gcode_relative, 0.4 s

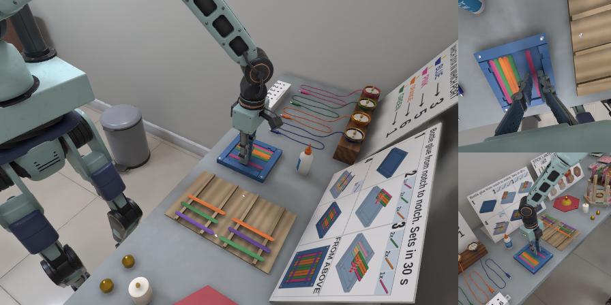R 460 375 37, 0 -1 -100, 13 -99 1, 14. Base. Camera 762 -125 606, -42 58 -69, 79 61 3

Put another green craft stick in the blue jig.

G91 G1 X3.3 Y-46.3 Z14.1 A0.0 B-0.1 C-0.5 S13.6
